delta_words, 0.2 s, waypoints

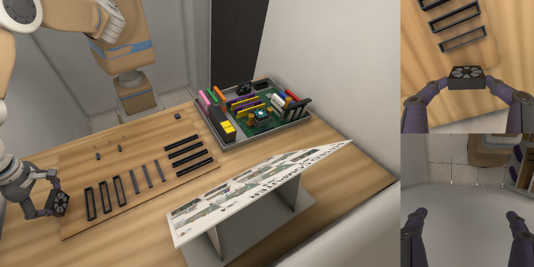R -875 221 952, 0 100 0, 45 0 -89, 126, tips 0 -74 146, 0 74 147. L -423 506 201, 0 100 0, 15 0 -99, 54, tips 0 35 146, 0 -36 146. Base. Camera 602, -2 76 64, 100 3 0

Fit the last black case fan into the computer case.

R right 0 tipaway 0 L right 1 up 1 ccw 1 close 14t500477494i500533490 B500501500
